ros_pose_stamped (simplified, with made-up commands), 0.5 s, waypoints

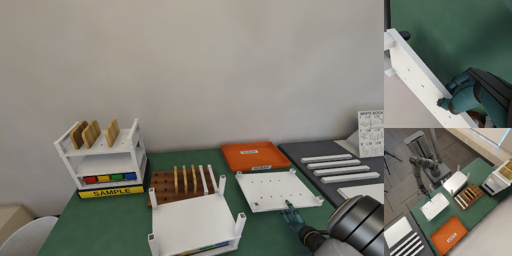R 363 -276 850, 97 0 25, 25 0 -97, 7, tips 14 29 104, 17 48 104, 3 48 104. Base. Camera 29 147 1439, 85 -10 -52, -12 -99 0
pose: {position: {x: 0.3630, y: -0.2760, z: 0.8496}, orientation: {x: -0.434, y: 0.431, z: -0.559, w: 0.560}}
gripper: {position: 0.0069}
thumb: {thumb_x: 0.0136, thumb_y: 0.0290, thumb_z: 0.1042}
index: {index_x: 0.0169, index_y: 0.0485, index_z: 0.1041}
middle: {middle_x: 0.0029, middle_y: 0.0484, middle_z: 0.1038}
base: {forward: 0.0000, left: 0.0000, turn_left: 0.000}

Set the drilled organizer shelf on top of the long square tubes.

pose: {position: {x: 0.3581, y: -0.2794, z: 0.8775}, orientation: {x: -0.430, y: 0.428, z: -0.562, w: 0.562}}
gripper: {position: 0.0000}
thumb: {thumb_x: 0.0146, thumb_y: 0.0540, thumb_z: 0.0922}
index: {index_x: 0.0166, index_y: 0.0359, index_z: 0.0990}
middle: {middle_x: 0.0037, middle_y: 0.0408, middle_z: 0.1000}
